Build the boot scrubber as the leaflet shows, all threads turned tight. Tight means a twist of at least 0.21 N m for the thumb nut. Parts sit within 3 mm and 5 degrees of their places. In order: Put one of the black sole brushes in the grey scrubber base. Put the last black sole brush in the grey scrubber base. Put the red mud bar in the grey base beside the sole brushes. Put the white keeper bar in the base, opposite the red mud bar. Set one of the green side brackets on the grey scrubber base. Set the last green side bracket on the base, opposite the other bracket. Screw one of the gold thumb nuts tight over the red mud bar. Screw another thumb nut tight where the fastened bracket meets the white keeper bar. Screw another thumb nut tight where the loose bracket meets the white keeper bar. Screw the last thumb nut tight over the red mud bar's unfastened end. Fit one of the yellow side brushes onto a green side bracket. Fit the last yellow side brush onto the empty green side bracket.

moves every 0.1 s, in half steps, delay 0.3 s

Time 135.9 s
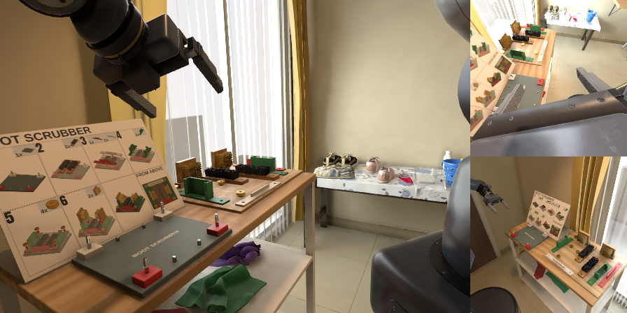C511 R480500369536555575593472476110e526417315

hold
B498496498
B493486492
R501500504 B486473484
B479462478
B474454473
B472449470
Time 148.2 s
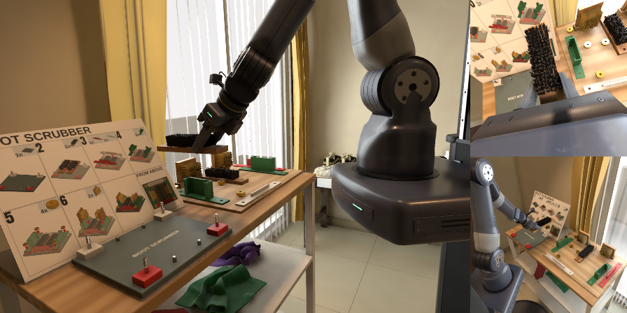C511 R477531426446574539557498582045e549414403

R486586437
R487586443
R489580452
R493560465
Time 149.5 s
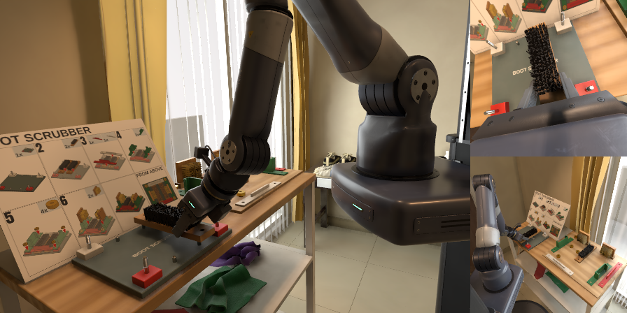C511 R469566397444573539556499583045e515440379

R502498502
hold
hold
R495502507
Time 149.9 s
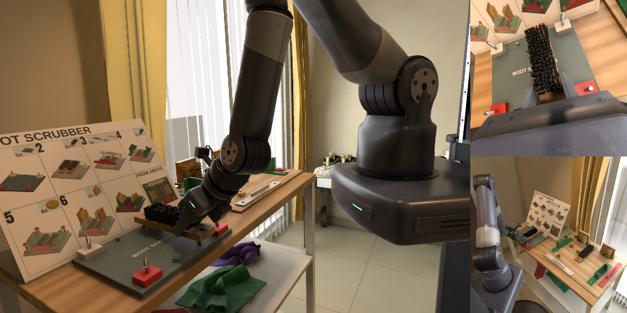C511 R469566397443573538556500583045e515440379

R490504513
R490504513500500498500
R493504509
R495506505
R500506502
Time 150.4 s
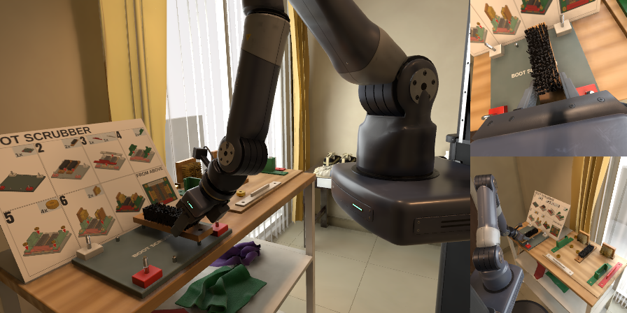C511 R467567399444573538556499583045e514441381

R502506500
R502508500
R500508500
R500508500
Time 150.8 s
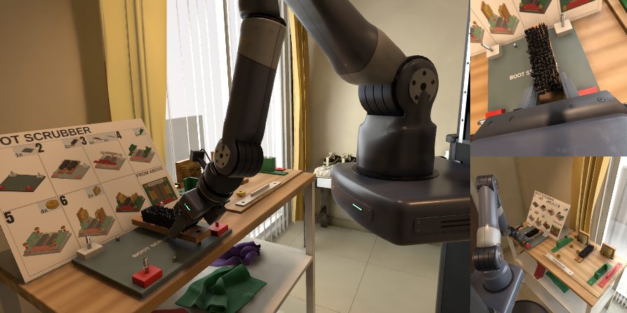C511 R466568400444573539556499583045e513442381

R502508500
R502508502
R502508502
R502508502
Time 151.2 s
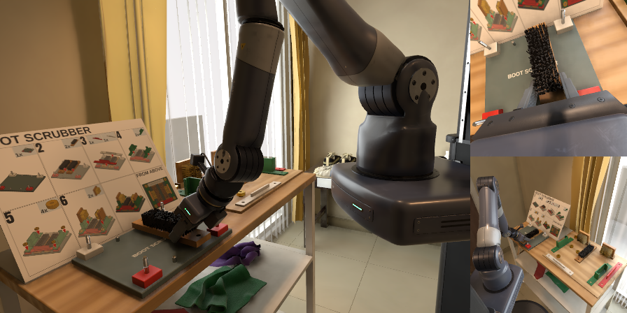C511 R466571399444573538556499583045e511444380

hold
hold
R502502500500500500511
hold
